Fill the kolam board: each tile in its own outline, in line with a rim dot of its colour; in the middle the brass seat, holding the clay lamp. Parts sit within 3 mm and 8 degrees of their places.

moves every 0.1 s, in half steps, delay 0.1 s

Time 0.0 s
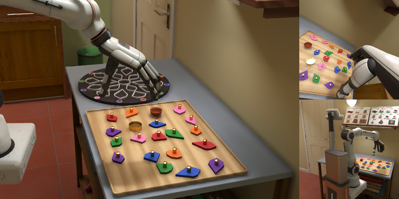C526 R485637538500600500600500508136t521485675i530648677m506649678r482650673l460647646e350560538

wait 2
Ri501500500m501500500r500485502l500497502
Ri503500500m502500500r501441491l502469509
Rm503500500r502416458l509424494
Ri503501500r503428424l511413455
Rr501467433l506445432
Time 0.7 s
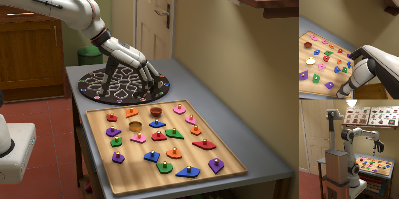C526 R485637538500600500600500508136t521485675i533649677m508649678r484563631l468571639e350560538

Rr501494464l502484451
Rl501501481
Rr501500497l501502495
Rl500501495 B500504500
Rl500501496 B500515500
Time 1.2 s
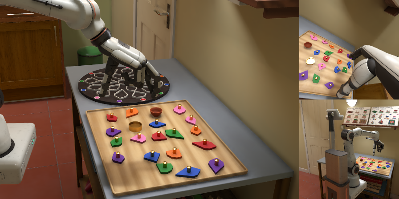C526 R485637538500600500600500508136t521484675i534648677m509649678r486557594l470556587e350560539

B499529500
Rl501500499 B499542501
R498498506 B498552501
B498558501
B498559501
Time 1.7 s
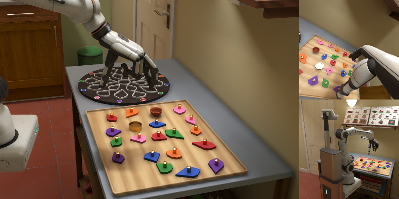C526 R482637562499600500600501508136t521484675i534648677m509649678r486557593l470556585e348560562

B499558501
B499552500
B499543500
B499532500
R499500496 B499518500
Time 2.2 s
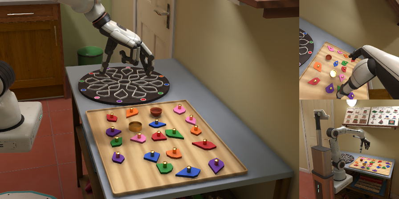C526 R480637589500600499600500508136t521484675i534648677m509649678r486557593l470556585e345560588

hold
hold
hold
hold
hold
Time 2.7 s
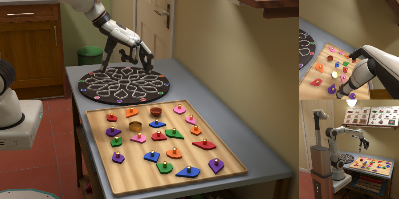C526 R479637589500600500600500508136t521484675i534648677m509649678r486557593l470556585e345560589

hold
hold
R501500496500502500500t500502501i500497501m500498500
R505500491501504498500t500507502i500492501m500492500
R514498479501508498500t500512501i500488500m500488500
R522498467500514500500t500513501m500488500
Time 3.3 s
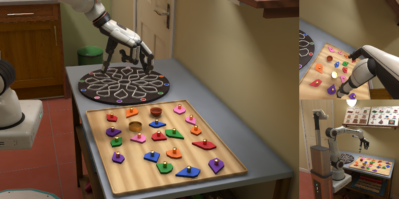C526 R482637586500600500600500504124t521492677i534636680m509639678r486557593l470556585e346560589

R529500459500518500500t500510500i500496498m500488500
R534500453500520500500i500495499m500488500
R536498451498522499500i500489500m500488500
R534500451498522499500t500501498i500488500m500488500
R534500453498522499500t500507499i500488500m500488500
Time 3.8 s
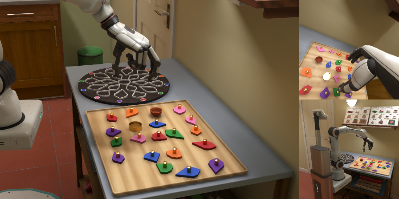C526 R490637575500600500599501486101t521501677i534625678m509623678r486557593l470556585e355559589

R534498451498522499500t500511500i500488500m500488500
R536498453498522499500t500511500i500488500m500488500
R534500453499522497500t500512500i500488500m500488500
R534500451499522497500t500511500i500488500m500488500
R534498451498520499500t500511500i500488500m500488500
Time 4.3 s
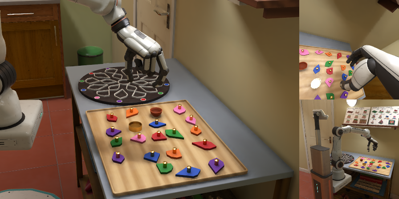C526 R500637562500600501594501465066t521518677i534606678m509603678r486557593l470556585e366559587

R534498453498522499500t500511500i500488500m500488500
R534498451498522499500t500511500i500489500m500495500
R534498453498522499500t500511500i500495500m500495500
R536498453498522499500t500511500i500496500
R536500453498522499500t500503500i500499500m500499500
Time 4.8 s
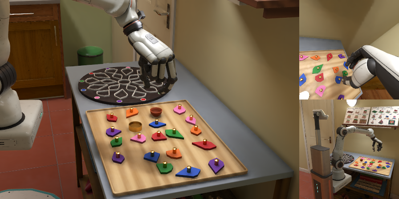C526 R510637549499600501585501447037t521534677i534593678m509592678r486557593l470556585e379561584

R534500451498522499500t500507498i499495499m500496498r500500499l500500498
R534498451499522497500t500502500i500499500m501500500r500500501l500500499
R534500453499520497500t500505500r500500501
R534512453498520499500m500502501l501500501
R533528454498522499500t500506499i500498499m499497499r500501499l501500500
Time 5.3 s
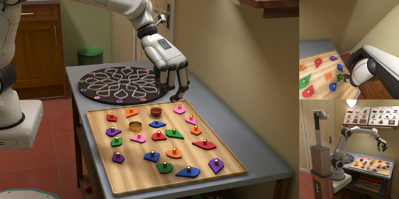C526 R520638535500600501572501431029t522541676i534590678m509591678r486557594l470556584e393565580

R533548454498522499500t500501500i500501500m499500500r500501500l500500501
R534562451498522499500m500501500
R534574451498522499500
R532578452499522497500
R527574459499518497500l501500500
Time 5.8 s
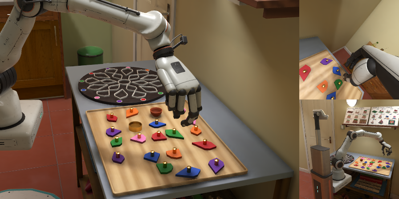C526 R530655522499600501556501417028t521542676i534591678m509592678r486558594l469556585e409574574

R525566466498516499500
R516548478496510499500
R508532490496506499500
R499512497499502497500
R498502499
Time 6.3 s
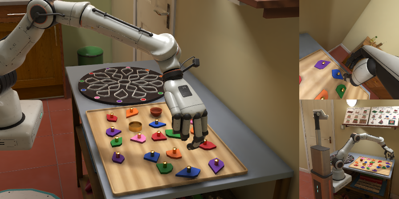C526 R534667517500600500549500413028t521542676i534591678m509592678r486558594l470556585e416580572

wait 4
R497496501
hold
R497496501
hold
hold
R497502501
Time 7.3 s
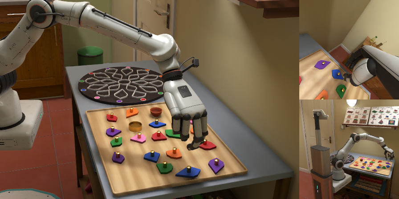C526 R534667517500600500549500413028t521542676i534591678m509592678r486558594l470556585e416580572

R497514501e500518500
R497532501e500536500
R497546501e502546501
R498550499e503546499
R498548499e503546499
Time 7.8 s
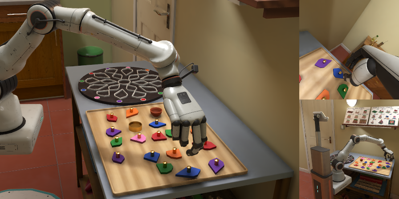C526 R534675517500600500549500413028t521542676i534591678m509592678r486558594l470556585e416589571

R497542501e502544501
R497528501e499540502
Re500524500
hold
hold
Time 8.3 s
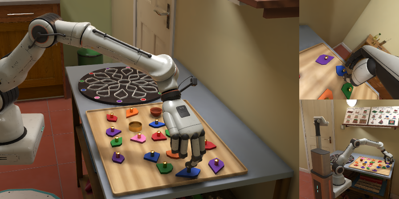C526 R534683517500600500549500413028t521542676i534591678m509592678r486558594l470556585e416597572

hold
hold
R502506501
R506514502
R508522503
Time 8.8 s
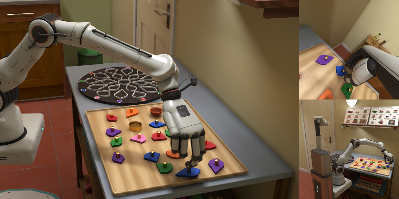C526 R534685517500600500549500413028t521542676i534591678m509592678r486558594l470556585e417597571

R508526501
R504524501
R499516502
R497508501
hold
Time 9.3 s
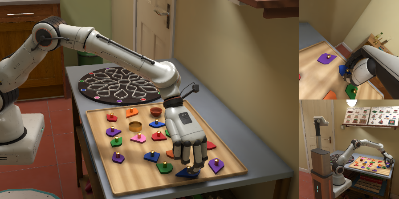C526 R536691517500600500549500413028t521542676i534591678m509592678r486558594l470556585e419599571

hold
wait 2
R498502499
R498504499
R497506501
R499504502
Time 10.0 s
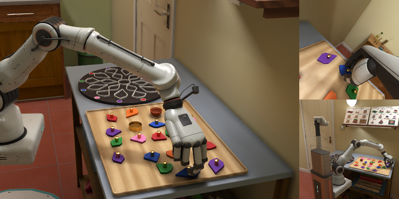C526 R536692517500600500549500413028t521542676i534591678m509592678r486558594l470556585e419600571

R499504502
R498504499
R497508501
R497498501
hold
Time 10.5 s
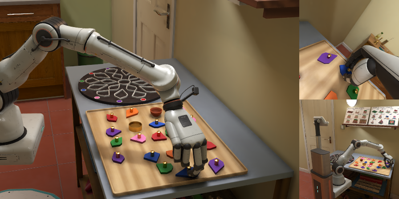C526 R536692517501600500549499413028t521542676i533590678m509591678r486558594l470556585e419600571

hold
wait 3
Rt500504500i500495500m500495500
R497496501
Rt500504500i500495500m500495500
R497496501t500504500i500495500m500495500
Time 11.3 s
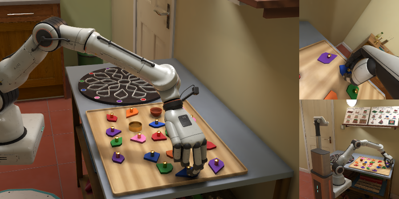C526 R536692517500600500549500413021t522545676i534587678m509587678r486558594l470556585e419600571

R498496499t500504500i500495500m500495500
Rt500504500i500495500m500495500
Rt500504500i500495500m500495500
Rt499504500i500495500m500495500
R497498501t499501500i500494500m500495500
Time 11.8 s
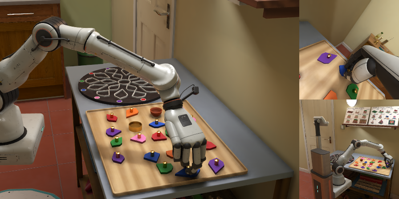C526 R536692517500600500549500413009t522550677i534580678m509580678r486558594l470556585e419600571

Rt500499500i500494500m500500499
Rt500505498i499499499m500498498r500500499l500500499
Rt501511497i499498498m500496498r500500496l500500496
Rt501512497i499498498m500495498l501500496
Rt500508498r500500496l501501496
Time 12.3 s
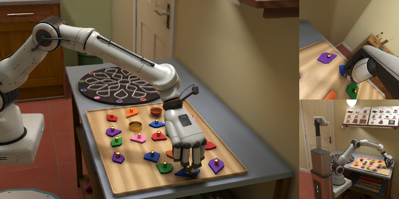C526 R535692517500600500549500413004t522552676i533576678m509579678r486558592l470556583e419599571

R498496499t500506498r500500496l501501496
R498486499t499505498i499498499r500500496
R497470501m500496498r500501496l500501497
R497454503500498500500t499505499r500501496l500501497
R494444511499496502500i500499500m500497499r500501496l500501497
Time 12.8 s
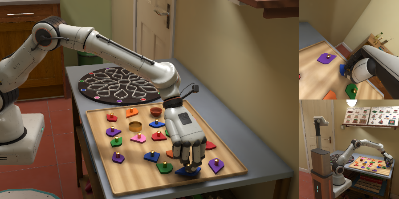C526 R535688517500600500549500413004t522552676i533576677m509579678r486558586l470557577e417598571

R484450528500484500500t499505499r499501497l500501497
R469462553500470500500r499502498
R453478574500458500500m499496498
R445490591502448501500t499507498i499497499m499495498r500502498
R442498598502444501500l500501499
